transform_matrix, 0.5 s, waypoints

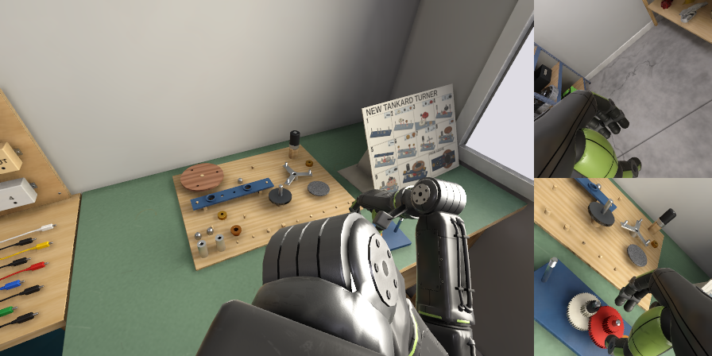R -39 -564 78, -1 -4 -100, 72 -69 2, 39, tips 15 20 124, 24 73 125, 7 74 125, -10 41 66, -21 39 59. L 221 533 284, 1 0 -100, -71 -71 -1, 41, tips 15 -19 124, 21 -75 125, 4 -75 125, -13 -75 121, -28 -76 109. Base. Head -70 40. Camera 46 -79 595, 26 -72 -64, -94 -34 0
right matrix: 0.690 0.723 -0.009 -0.039 0.722 -0.690 -0.044 -0.564 -0.038 0.024 -0.999 0.078; gripper: 0.039; thumb: 0.015 0.020 0.124; index: 0.024 0.073 0.125; middle: 0.007 0.074 0.125; ring: -0.010 0.041 0.066; little: -0.021 0.039 0.059
left matrix: 0.707 -0.707 0.006 0.221 -0.707 -0.707 0.004 0.533 0.001 -0.008 -1.000 0.284; gripper: 0.041; thumb: 0.015 -0.019 0.124; index: 0.021 -0.075 0.125; middle: 0.004 -0.075 0.125; ring: -0.013 -0.075 0.121; little: -0.028 -0.076 0.109
base: 0.000 0.000 0.000
head: -1.220 0.698

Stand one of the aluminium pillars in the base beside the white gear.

right matrix: 0.179 0.984 0.004 0.036 0.983 -0.178 -0.038 -0.566 -0.037 0.010 -0.999 0.097; thumb: 0.015 0.019 0.124; ring: -0.010 0.040 0.065
left matrix: 0.707 -0.707 0.006 0.221 -0.707 -0.707 0.006 0.533 0.001 -0.008 -1.000 0.284; gripper: 0.040; ring: -0.012 -0.075 0.121; little: -0.028 -0.077 0.109
